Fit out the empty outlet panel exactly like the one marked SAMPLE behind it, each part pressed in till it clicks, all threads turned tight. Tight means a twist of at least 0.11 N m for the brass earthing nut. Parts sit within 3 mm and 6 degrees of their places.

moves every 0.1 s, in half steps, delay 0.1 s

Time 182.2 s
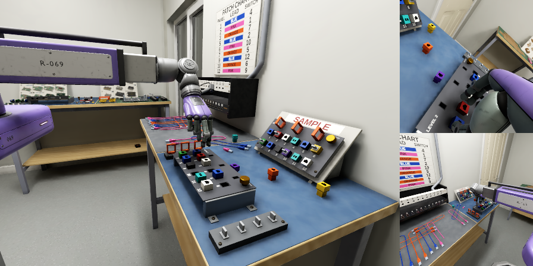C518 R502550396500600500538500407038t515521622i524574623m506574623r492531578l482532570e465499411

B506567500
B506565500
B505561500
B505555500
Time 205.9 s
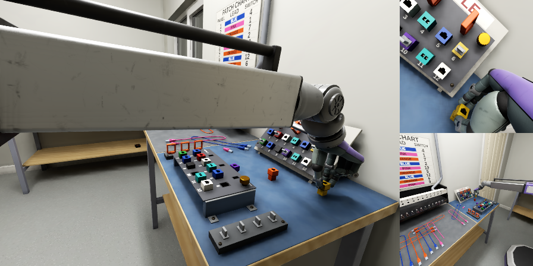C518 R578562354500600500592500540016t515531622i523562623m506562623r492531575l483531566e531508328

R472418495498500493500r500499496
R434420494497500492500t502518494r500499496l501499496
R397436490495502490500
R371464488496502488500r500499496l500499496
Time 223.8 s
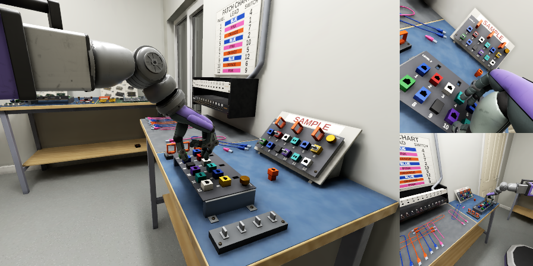C518 R498550361500600500593500538038t515521622i524574623m506574623r492531578l482532570e456499329

hold
B499496500
B495487500
B492478500
B492479500
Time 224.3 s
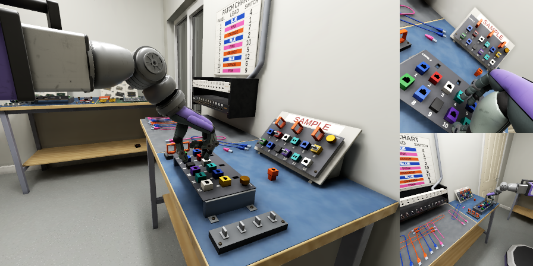C518 R498551357500600500593500538039t515521622i524574623m506574622r492531578l482532570e455499323

hold
hold
hold
hold
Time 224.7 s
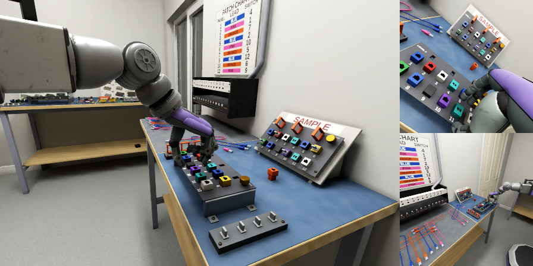C518 R497550353500600500593500538039t515521622i524574623m506574622r492531578l482532570e455499321

hold
Rt506509500i497492500m498491500r500495491l501497494
Rm497490500
Ri498492500m499483494r500496492
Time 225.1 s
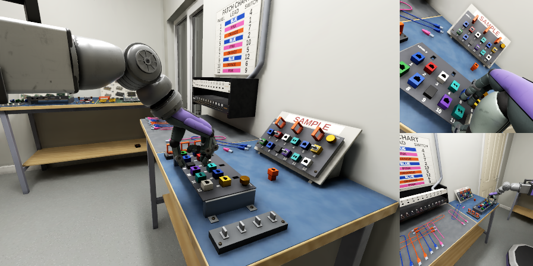C518 R497550353500600500593500538031t518524622i522571623m505569623r492529574l482530567e455499321

Rm501483493
Rm501484492
Rm500485491
Rm500486490
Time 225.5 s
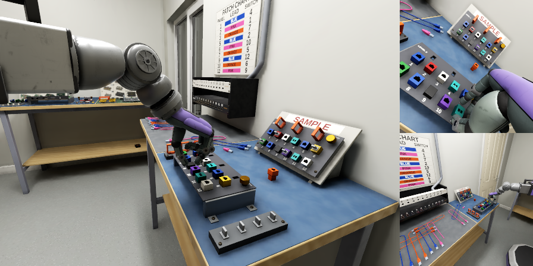C518 R497550353500600500593500538013t521529622i521565623m505549615r492527570l482529563e455499321

Rm500487489
Rm500488488
Rm501489487
Rm500492489
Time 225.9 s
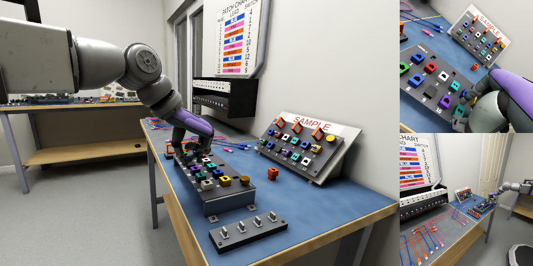C518 R497550353500600500593500538004t521530622i521565623m505533601r492527570l482529563e455499321

Rm500496491
Rm500498493
R506498490i500502500m500500498
R517498472m500500498
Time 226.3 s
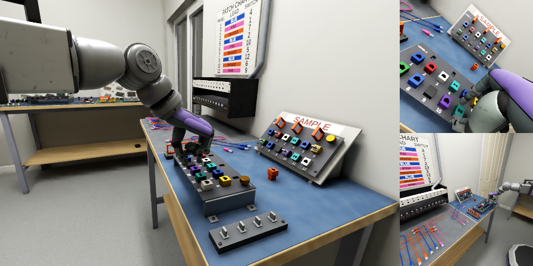C518 R497550353500600500593500538002t521529622i521565623m505527589r492527570l482529563e455499321

R535498449
R553498424i500502500m500500498
R563502409m500500498
R567506404i500501500
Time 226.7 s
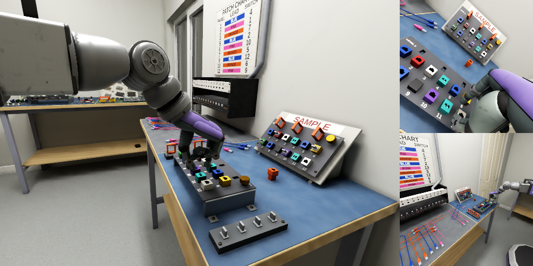C518 R505550342500600500593500538003t521529622i521567623m505527588r492527570l482529563e463499310

R564520407m500500498
R560540412i500499500
R549552429i500497499m500500498
R534550451
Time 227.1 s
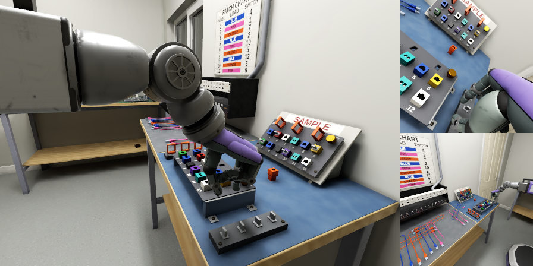C518 R517556325499600501593500538003t521529622i521568623m505527586r492527570l482529563e472505297

R518540471m500500498
R506532485i500498500
R500522494i500498500m500500498
R498516499
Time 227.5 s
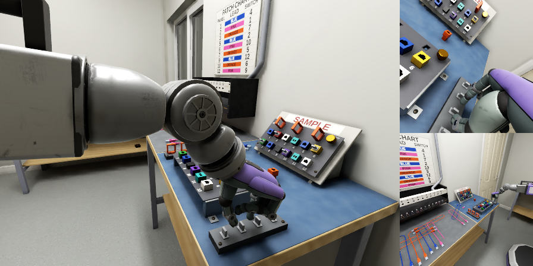C518 R521564320500600500593500538001t521529622i521564623m505527584r492527570l482529563e474511294

R500510500i500501500m500500498
Ri500501500
R499500497
Ri500499500m500500498
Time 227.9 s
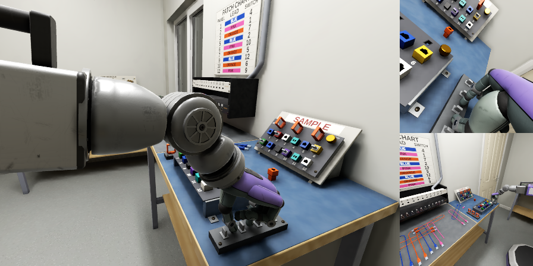C518 R521566320500600500593500538001t521529622i521564623m505527582r492527570l482529563e474512295

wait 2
Ri500501500m500500498
R498498499
hold
Ri500499500m500501499
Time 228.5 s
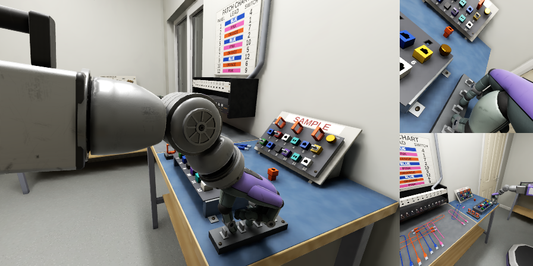C518 R521566320500600500593500538001t521529622i521564623m505527579r492527570l482529563e474512295

hold
Rm500501499
Ri500501500m500500498
Rt499504500i501496499
Rm500500498
Ri500498500
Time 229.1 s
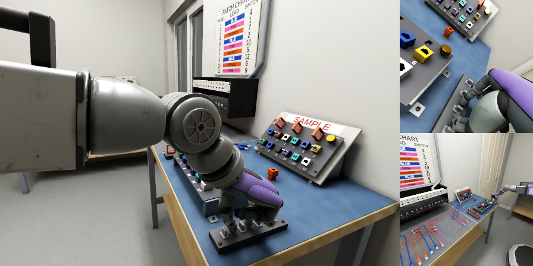C518 R521566320500600500593500538000t520532622i522561622m505528576r492527570l482529563e474512295

Rt500504500i500498500
Rt500504500i500498500m500501499
Rt500505500i500496499
Rt500505500i499496499m500501499
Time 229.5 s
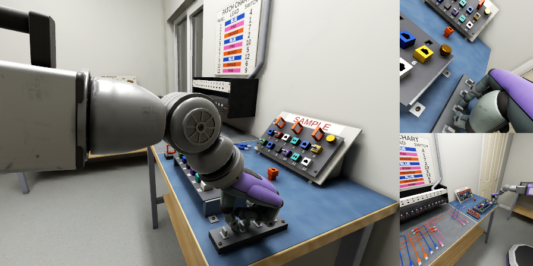C518 R521566320500600500593500538000t520537622i522558622m505529575r492527570l482529563e474512295

Rt501505500i499496499m500500499
Ri499496498
Rt501504499i500496499
Rt501505499i500496499
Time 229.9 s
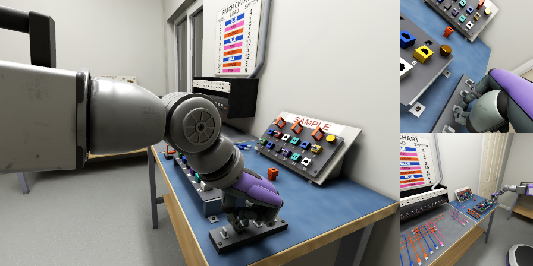C518 R521566320500600500593500538000t520539623i521556621m505529574r492527570l482529563e474512295

Ri500496499
hold
Rt501503499i500496499
R500494500t501501499
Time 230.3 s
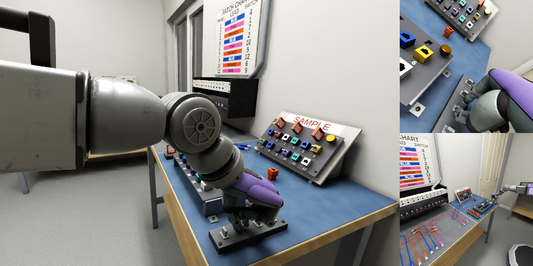C518 R521566320500600500593500538000t521540623i521556621m505529574r492527570l482529563e474512295

R500490500
R501482498
R498476499
R496462511
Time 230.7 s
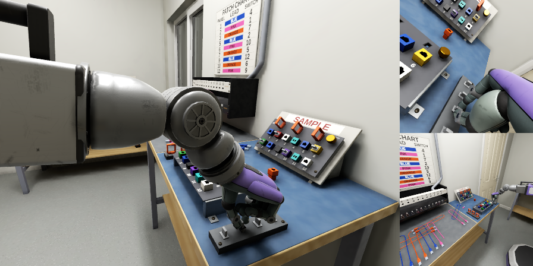C518 R521563320500600500593500538000t521538623i521555621m505529574r492527570l482529563e474510295

R492450531
R488440558
R484442580
R481460592
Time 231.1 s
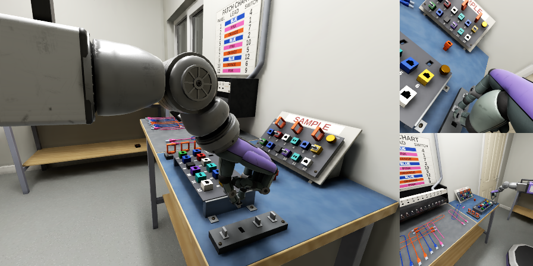C518 R519553330500600500593500537000t521538623i521555621m505529574r492527570l482529563e473502303

R482482590
R487498572
R491502550
R495502524
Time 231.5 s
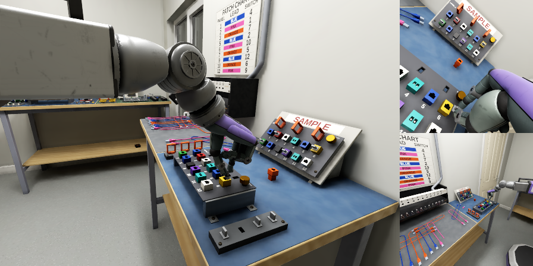C518 R516551345500600500593500537000t521538623i521555621m505529574r492527570l482529563e472500316

hold
hold
R499498497
hold
R501500498498498506500
